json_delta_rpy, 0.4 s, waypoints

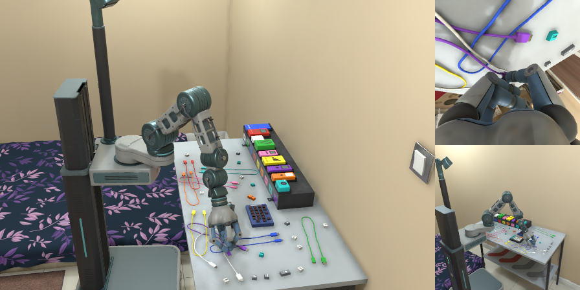R 447 -459 39, 16 -50 -85, 26 -81 53, 0, tips 0 21 129, 8 0 151, 0 -19 96, -8 0 152. Base. Camera 322 -1707 1115, 6 89 -46, 100 -6 2

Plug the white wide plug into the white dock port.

{"arm": {"position": {"x": -30.8, "y": -7.5, "z": -9.2}, "rotation": {"roll": -0.3, "pitch": 0.5, "yaw": -7.9}, "thumb": {"thumb_x": 0.0, "thumb_y": 6.5, "thumb_z": -6.9}, "index": {"index_x": -15.9, "index_y": 0.0, "index_z": -11.8}, "middle": {"middle_x": 0.0, "middle_y": -4.6, "middle_z": 2.0}, "ring": {"ring_x": 17.0, "ring_y": 0.0, "ring_z": -11.9}}, "base": {"forward": -0.1, "left": 0.0, "turn_left": 0.0}}
